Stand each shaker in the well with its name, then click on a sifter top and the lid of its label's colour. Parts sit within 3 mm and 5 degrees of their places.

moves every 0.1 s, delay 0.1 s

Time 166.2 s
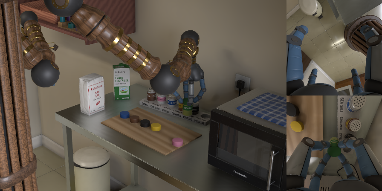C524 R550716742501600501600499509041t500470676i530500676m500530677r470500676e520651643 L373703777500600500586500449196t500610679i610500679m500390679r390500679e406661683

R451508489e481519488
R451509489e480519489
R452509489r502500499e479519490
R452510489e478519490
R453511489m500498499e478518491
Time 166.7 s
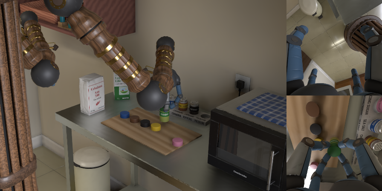C524 R523721736501600501600499509041t500469676i530499676m500530676r470500677e509663634 L373703777500600500586500449196t500610679i610500679m500390679r390500679e406661683

R457513490t500502500i498500499e478516492
R464515492r502500499e480513494
R475516494e486509496
R486515497t500501499
R494510499
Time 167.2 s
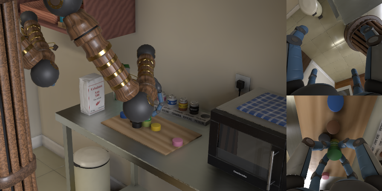C524 R505729731501600501600499509041t500470677i530499676m500530676r470500676e497671628 L373703777500600500586500449196t500610679i610500679m500390679r390500679e406661683

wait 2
Rr502500499
Rt500496502i502501502m500501501r499500501
Rt500501500i495501499m500494498r506500498
Rt500507498i488500495m500487495r513500495
Rt500510496i484500493m500484493r516500493
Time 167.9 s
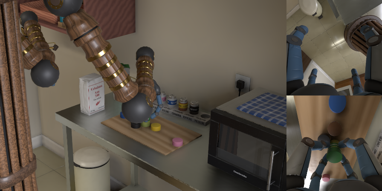C524 R504730731500600500600500509043t500469677i531500677m500531677r470500677e496672628 L373703777500600500586500449196t500610679i610500679m500390679r390500679e406661683

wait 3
Rr514501493
Rm500487494
hold
hold
R501490499
R506481500
R518478500
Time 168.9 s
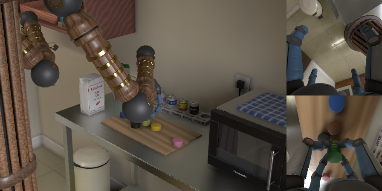C524 R505728731500600500600500510039t500470676i529500676m500529676r472499676e496672628 L373703777500600500586500449196t500610679i610500679m500390679r390500679e406661683

R531478501e520486505
R540483501e524483505
R545489501500501500500e523483505
R547494501e520484505
R547496502500501499500e519484506
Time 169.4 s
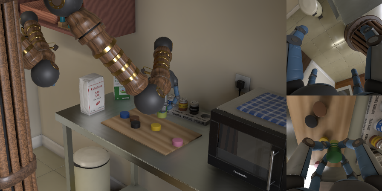C524 R526720732500600500600500509039t500470676i529499676m500529676r472499676e506665630 L373703777500600500586500449196t500610679i610500679m500390679r390500679e406661683

R547497503500502499500e520483508
R547497504e520482511
R547497507501501499500e519481514
R545498511501501499500e518479519
R543498516e518478526
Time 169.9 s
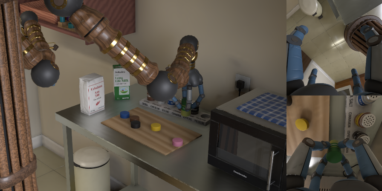C524 R553719735499600499600501506039t500470676i529499676m500529676r472499676e517655636 L373703777500600500586500449196t500610679i610500679m500390679r390500679e406661683

R541498521501501499500i486502493e517477532
R536502523e513479535
R529507522e508482534
R517512515e503490525
R506512506
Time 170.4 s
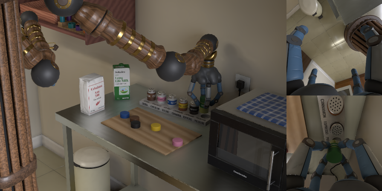C524 R573722747499600500600501505039t500471676i529500676m500529676r472499676e525643653 L373704777500600500586500449196t500610679i610500679m500390679r390500679e406661683

R500507501
R499501499
R498499499500501499500
hold
hold
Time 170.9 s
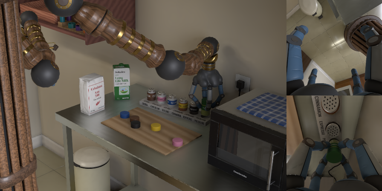C524 R574725748500600500600500505039t500471676i529500676m500529676r472499676e525643656 L373703777500600500586500449196t500610679i610500679m500390679r390500679e406661683

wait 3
R498498499
hold
hold
R499502499
R499506499
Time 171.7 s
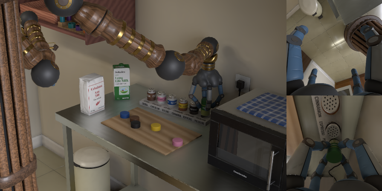C524 R574725748500600500600500504039t500471676i529500676m500529676r472499676e525643656 L373703777500600500586500449196t500610679i610500679m500390679r390500679e406661683

R499508500
R499508500
R498507500
R498505499r514502493
R499503499
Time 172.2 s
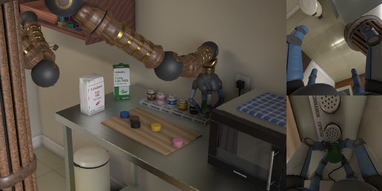C524 R574730748500600500600500504039t500471676i529500676m500529676r472499676e523644657 L373703777500600500586500449196t500610679i610500679m500390679r390500679e406661683

R499502500
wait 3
Rt500504498i493501497m500493497r507501497
Rt500499500i499500500m500499500r501500500
Ri501500500m500501500r499500500
Rt500498500i502500500m500502500r499500500
Rt500498500i502500500m500502500r498500500
Rt500497500i502500500m500502500r498500500
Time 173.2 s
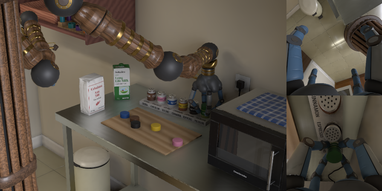C524 R574731748500600500600500504043t500469677i531500677m500531677r470499677e523644657 L373703777500600500586500449196t500610679i610500679m500390679r390500679e406661683

Rt500498500i502500500m500502500r498500500
Rt500498500i502500500m500503500r497500500
Rt500497501i504500501m500504501r495500501
Rt500496502i504500502m500505502r495500502
R499498499i504500502r496500502
Rt500498501m500503501
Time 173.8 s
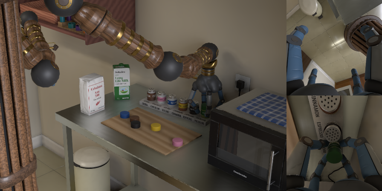C524 R574731748500600500600500504053t500463678i536500678m500536678r464499678e523644657 L373703777500600500586500449196t500610679i610500679m500390679r390500679e406661683

Rr498501501
R498497500t500499500i501500500
R498490500
R498481499i501500500r499500500
R495469498e507492495
R488462497e508492491
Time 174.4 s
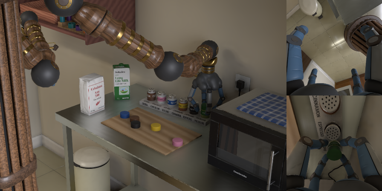C524 R574729748500600500600500504057t500462678i538500679m500538678r462500679e524644656 L373703777500600500586500449196t500610679i610500679m500390679r390500679e406661683

R474469493500497500500
R458482490500494501500
R451494489499490501500
R451502489499486501500e490515483
R453507490499483501500e491513484
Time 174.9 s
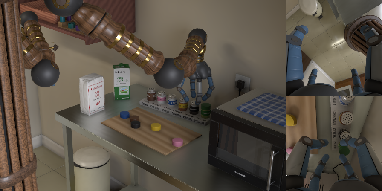C524 R558714744501600501599499513057t500462678i539500679m500538678r461500679e523648645 L373703777500600500586500449196t500610679i610500679m500390679r390500679e406661683

R456509490499482501500e491512486
R459509490499482501500e492510488
R460508490499483501500e492508489
R461508491499483501500e493507490
R461508491500483501500e494506491
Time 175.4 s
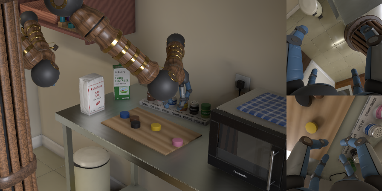C524 R535719738501600500589499545057t500462678i539500679m500538678r461500679e517654635 L373703777500600500586500449196t500610679i610500679m500390679r390500679e406661683

R460508491500483501500
R459508490499483501500
R456509489499483500500
R454510489500484500500
R455511490500488501500e493506494
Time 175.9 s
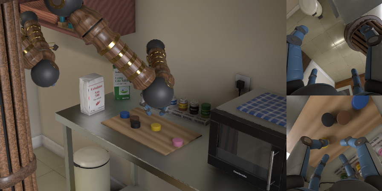C524 R513724733501600500569499572057t500462678i539500679m500538678r461500679e513659629 L373703777500600500586500449196t500610679i610500679m500390679r390500679e406661683

R459511490499493501500
R469510493499496501500
R481508496
R491504498
R497501499
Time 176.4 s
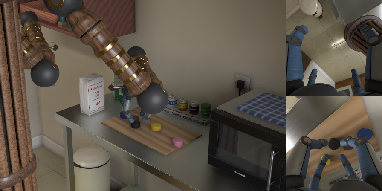C524 R494730729500600500559500581057t500462678i539500679m500538678r461500679e509662626 L373703777500600500586500449196t500610679i610500679m500390679r390500679e406661683

hold
hold
R498508499
R498517499
R499516500
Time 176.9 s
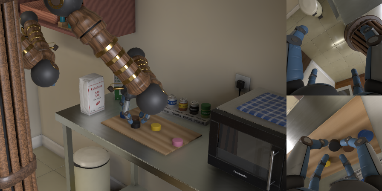C524 R493732728500600500559500581057t500462678i539500679m500538678r461500679e508663625 L373703777500600500586500449196t500610679i610500679m500390679r390500679e406661683

R499510500
hold
hold
hold
Rt500505500i495500500m500495500r506500499
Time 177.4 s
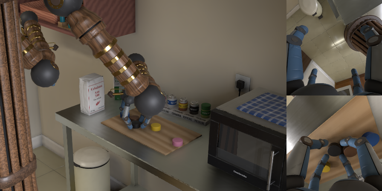C524 R493737728500600500559500581057t500462678i539500679m500538678r461500679e507664625 L373703777500600500586500449196t500610679i610500679m500390679r390500679e406661683

Rt500510500i489500500m500490500r512500499
Rt500511500i489500500m500489500r511500500
Rt500505498i492500497m500492497r508500497
Rt500499500i499500500m501500500r500499500
Rt500508496i487500494m500488494r513500494
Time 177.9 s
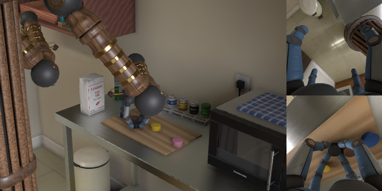C524 R493737728500600500559500581040t500470678i530500679m500530678r471500678e507664625 L373703777500600500586500449196t500610679i610500679m500390679r390500679e406661683

Rt500518492i475500487m500476488r524500488
Rt500524488i466500480m500467481r533500481
R500495500t500522488
R503487501
R511479505i468500481
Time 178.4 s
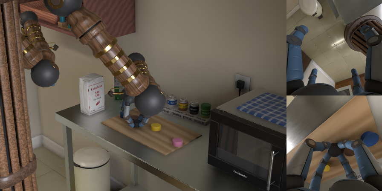C524 R494736728500600500559500581036t500473678i528500678m500528677r472500677e507664625 L373703777500600500586500449196t500610679i610500679m500390679r390500679e406661683

R524474511500498499500
R534475515500494500500e523481515
R540480517500489500500e527475517
R543484518500485500500e526474517
R542487518501483500500e524474517
